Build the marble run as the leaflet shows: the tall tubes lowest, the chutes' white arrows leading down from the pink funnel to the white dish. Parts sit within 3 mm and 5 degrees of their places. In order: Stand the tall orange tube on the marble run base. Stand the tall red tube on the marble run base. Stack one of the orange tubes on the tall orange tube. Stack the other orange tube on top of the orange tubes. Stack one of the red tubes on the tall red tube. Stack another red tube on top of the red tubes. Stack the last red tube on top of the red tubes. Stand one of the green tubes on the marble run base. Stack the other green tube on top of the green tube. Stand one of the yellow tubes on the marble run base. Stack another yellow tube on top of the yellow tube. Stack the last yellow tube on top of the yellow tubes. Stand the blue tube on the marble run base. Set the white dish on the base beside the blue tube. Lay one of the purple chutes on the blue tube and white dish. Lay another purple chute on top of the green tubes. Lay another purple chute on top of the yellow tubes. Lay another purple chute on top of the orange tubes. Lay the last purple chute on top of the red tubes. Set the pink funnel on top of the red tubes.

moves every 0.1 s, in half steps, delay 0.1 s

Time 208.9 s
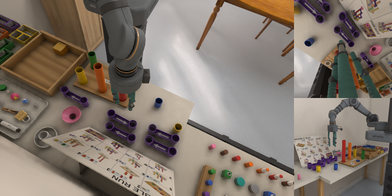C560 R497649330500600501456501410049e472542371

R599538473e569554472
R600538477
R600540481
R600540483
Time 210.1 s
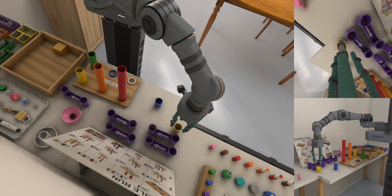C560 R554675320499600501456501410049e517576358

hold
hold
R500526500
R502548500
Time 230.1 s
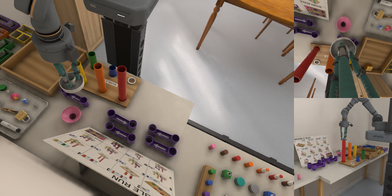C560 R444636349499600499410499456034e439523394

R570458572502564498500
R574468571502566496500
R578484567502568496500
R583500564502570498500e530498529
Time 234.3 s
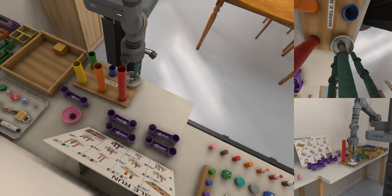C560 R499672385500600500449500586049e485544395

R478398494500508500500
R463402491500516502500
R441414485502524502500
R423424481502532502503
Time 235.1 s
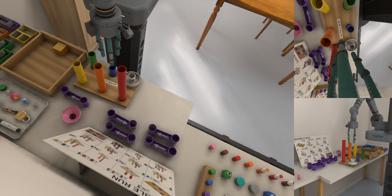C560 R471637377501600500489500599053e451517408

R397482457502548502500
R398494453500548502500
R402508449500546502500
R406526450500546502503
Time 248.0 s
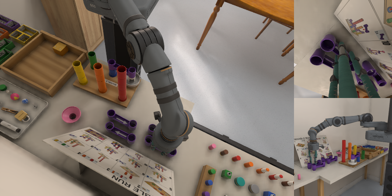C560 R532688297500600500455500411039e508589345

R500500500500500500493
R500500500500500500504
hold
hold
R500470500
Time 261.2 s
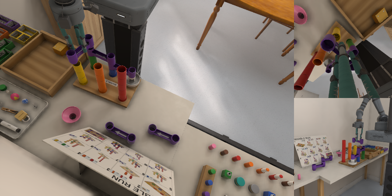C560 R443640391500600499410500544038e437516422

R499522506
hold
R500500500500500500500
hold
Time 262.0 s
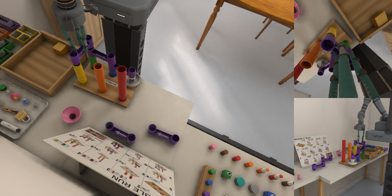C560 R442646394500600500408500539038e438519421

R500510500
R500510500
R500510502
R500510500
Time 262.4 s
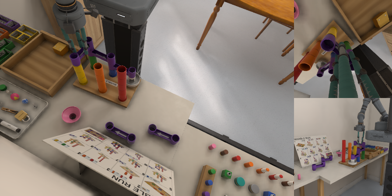C560 R442648394500600500408500538038e438521418

hold
hold
R500502500498500500518
hold
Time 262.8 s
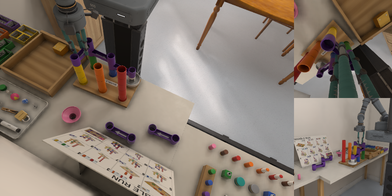C560 R442649394500600500408500538039e438522418

R500500500
hold
hold
hold
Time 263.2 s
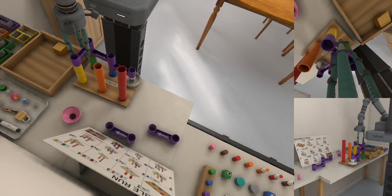C560 R442649394500600500408500538056e438522418

R500474500
R500444500
R500420498
R502408496502496500500
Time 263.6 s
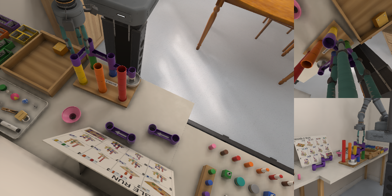C560 R442643394500600499408500538056e437518423

R508412483502492500500
R515432467502486500500
R527464448502476502500
R534496429500466502500
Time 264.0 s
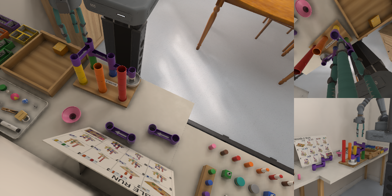C560 R443625390500600500405501532056e435512433

R541522417500460500500
R544536414500458500500
R544544414500458500500
R544548416498458500500
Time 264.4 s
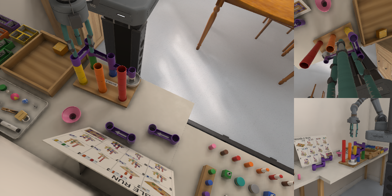C560 R452628373500600501400500504056e440516416

R543552418498456500500
R545552418498456500500e535548421
R545552418496458500500
R545554420496456500500
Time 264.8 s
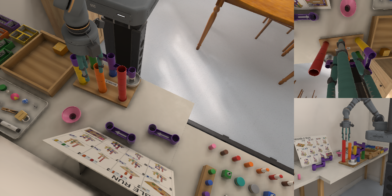C560 R463641353500600501405500468056e450528391

R547554422498458500500
R547554420498458500500
R549554420496458498500
R549556422496458498500
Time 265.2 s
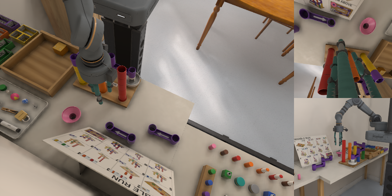C560 R471651338499600502418500443056e456537377

R549556424496458500500
R549558424496460500500
R547560426498464500500
R542560435498468500500
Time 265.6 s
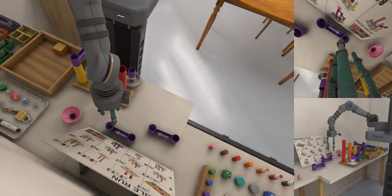C560 R482664321500600501439501420056e465551362

R528554456496478500500
R514544477496490500500
R503524492
hold
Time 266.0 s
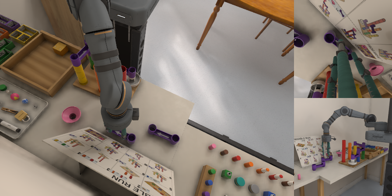C560 R488676312499600501454501411056e472564353

hold
hold
R502530500500498500500e500526500
R502558498
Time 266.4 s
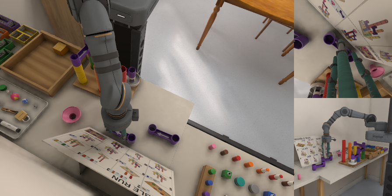C560 R488677311500600500454500411056e472567353

R502558498
R502544498498500500478
R500524500
R500508502
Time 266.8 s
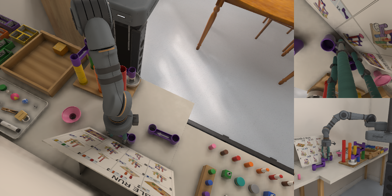C560 R489688311499600500454500411056e473574351

R500500500
hold
hold
hold
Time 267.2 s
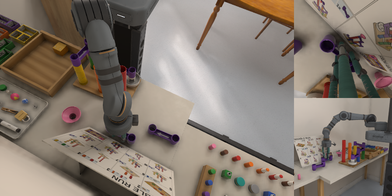C560 R489689311500600500454500411039e473575352

R500500500500500500493
R500500500500500500504
hold
hold
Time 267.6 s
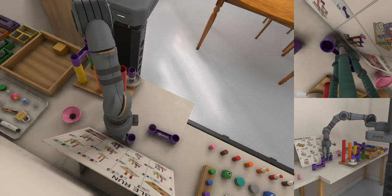C560 R489689311500600500454500411038e473575351

R498476504
R493452509
R482432526
R472420546502498500500
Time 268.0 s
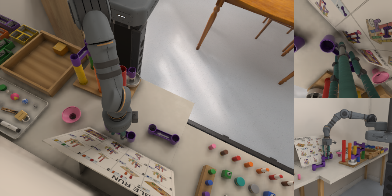C560 R488682313500600499455499411038e472570353

R465416555
R462418561502498500500
R460422563
R460424565504498500500
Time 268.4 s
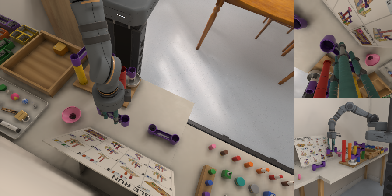C560 R480664325500600498456498410038e465552364

R458426567504498500500
R458428567504496500500
R456430570
R453436574
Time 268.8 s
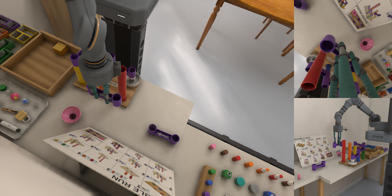C560 R471648339500600499458499409038e456535378

R451444578502498502500
R449448582502496502500
R446456584504496500500
R446466586
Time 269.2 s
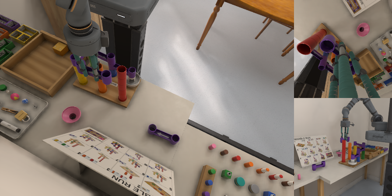C560 R461635356500600498460499409038e448523396

R451484580504498500500
R458498569
R474516544502498500500
R488528519e500514502
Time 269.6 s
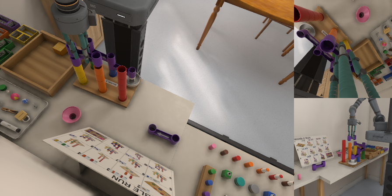C560 R451633373501600499461500408038e440516412

R496522504e503514494
hold
hold
hold
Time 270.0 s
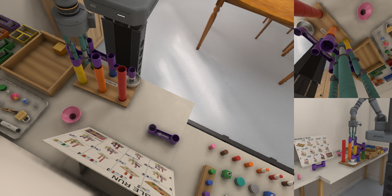C560 R450636374500600500461500408038e440518412

hold
R500504498
R500508498
R500510498
R500510500
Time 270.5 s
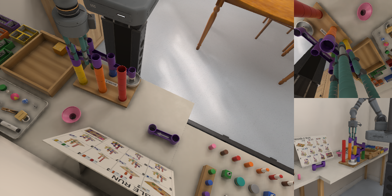C560 R450637373500600500461500408038e440518411

R500510500
R500510500
R500510502
hold
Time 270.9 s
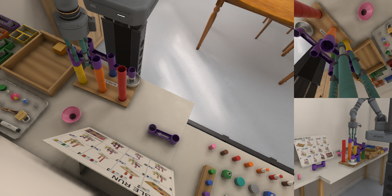C560 R450640373500600500461500408038e441520409

hold
hold
R500500500500498500518
hold
hold
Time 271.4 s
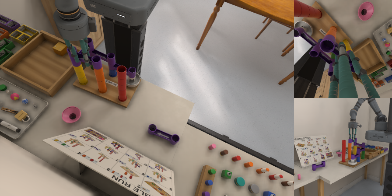C560 R450640374500600500462500408039e441520409

hold
hold
hold
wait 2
R500474498
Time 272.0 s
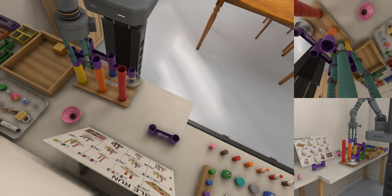C560 R450640374500600500462500407056e441520409

R500448498
R503424494
R507416489
R518432476
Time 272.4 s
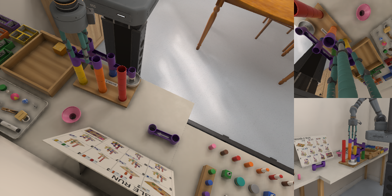C560 R451627373500600500462500408056e438514417

R530460460
R541494441502502502500
R553520426
R559536421
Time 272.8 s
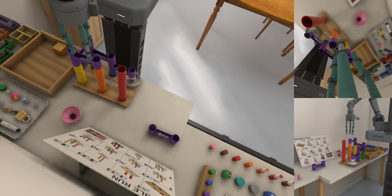C560 R456620365500600500461500408056e441515412

R563542423
R562544429
R562546433
R566550436496502498500e546550436
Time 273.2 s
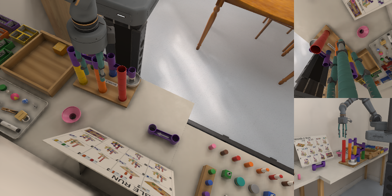C560 R469629348499600502461501408056e451523393

R570550438
R573550442
R575550444
R579552449
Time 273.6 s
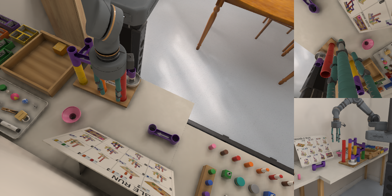C560 R484640335500600501460501408056e462534378

R580550453
R582548457
R584548459
R586550461498502500500
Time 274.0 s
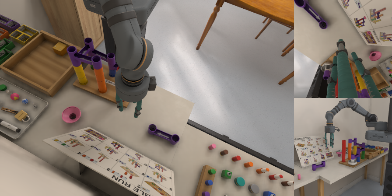C560 R501651324500600501460501408056e476545366

R588550464
R587550466
R587550468496500498500e562568477
R583552469
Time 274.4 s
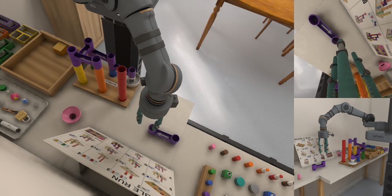C560 R520662317499600502459501409056e492559357

R575552474
R552550481
R525542490
R507522495
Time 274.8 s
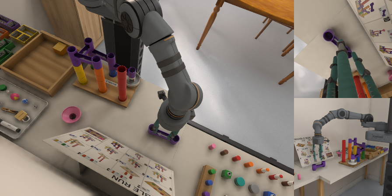C560 R536675311499600501459501409056e505575353

hold
hold
hold
R502532500
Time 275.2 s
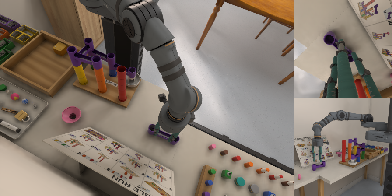C560 R536676311500600500459500409056e505575353

R502558502
R502562502
R502544498500502500478
R500524500
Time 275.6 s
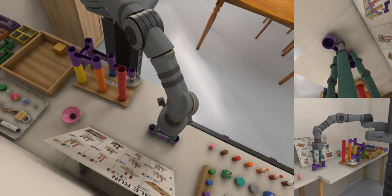C560 R537686311500600500459500409056e507582352

R500508500
hold
hold
hold
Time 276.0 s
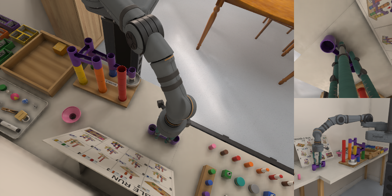C560 R537689311500600500459500409039e507585352

R498476502
R492450505500500500494
R475426512
R458412520500498500500
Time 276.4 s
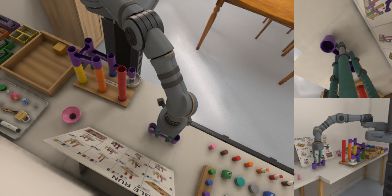C560 R536684311500600500459500409038e506580352

R445408527
R441412531e441420533
R439414533
R437416535
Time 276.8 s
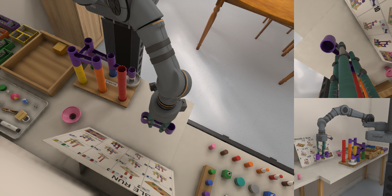C560 R525665317501600498459499409038e494561359

R435416536
R434420538
R434422540
R434424544
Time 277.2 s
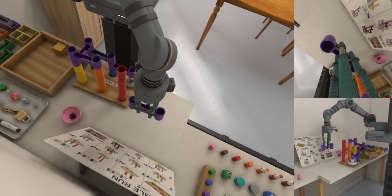C560 R510644326501600499459499409038e478541371

R433428550502498502500
R431432554
R432440562
R432448568
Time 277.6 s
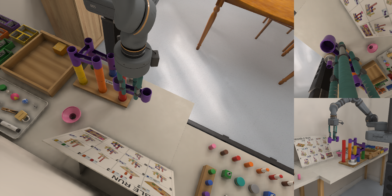C560 R495629337500600498460499408038e465527384

R433460576504498500500
R436472583
R440486585
R449502576
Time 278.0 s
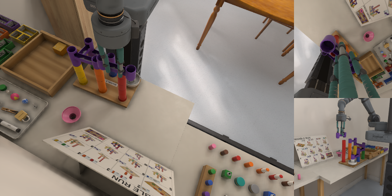C560 R483621351501600499461499408038e455520397

R470520550
R486528521
R496522504
R500508500
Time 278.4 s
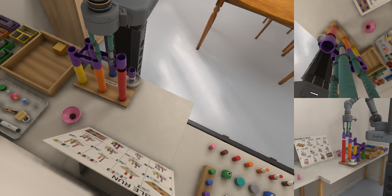C560 R476624363500600500461500408038e451517405

hold
hold
hold
R500502500500498500500
